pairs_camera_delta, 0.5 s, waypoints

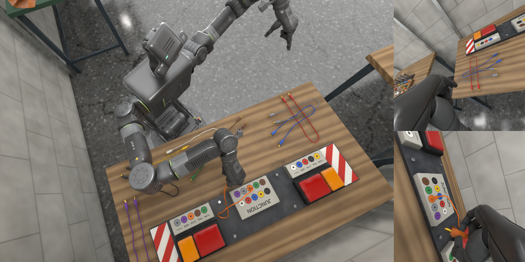R 134 205 752, -26 59 76, 74 63 -24, 1, tips 18 35 105, 19 57 107, 6 45 62, -10 43 56, -22 43 51. L 361 -400 796, 3 31 95, -75 -62 23, 72, tips 15 12 123, 15 -106 124, 6 -44 75, -10 -40 66, -21 -39 59. Base. Camera 1781, -4 -31 -95

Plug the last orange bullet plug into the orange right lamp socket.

R: position x=-90 y=+85 z=-18 rotation rx=-16.8 ry=-14.2 rz=+4.7 grip=-1 thumb thumb_x=+1 thumb_y=+12 thumb_z=-6 index index_x=+2 index_y=-13 index_z=-7 middle middle_x=+0 middle_y=+0 middle_z=+0 ring ring_x=+0 ring_y=+1 ring_z=-1 little little_x=+1 little_y=+0 little_z=+0 | L: position x=+0 y=+0 z=+0 rotation rx=+0.0 ry=+0.1 rz=+0.0 thumb thumb_x=+0 thumb_y=+0 thumb_z=+0 index index_x=+0 index_y=+0 index_z=+0 middle middle_x=+0 middle_y=+0 middle_z=-1 ring ring_x=+0 ring_y=+0 ring_z=+0 little little_x=+0 little_y=+0 little_z=+0
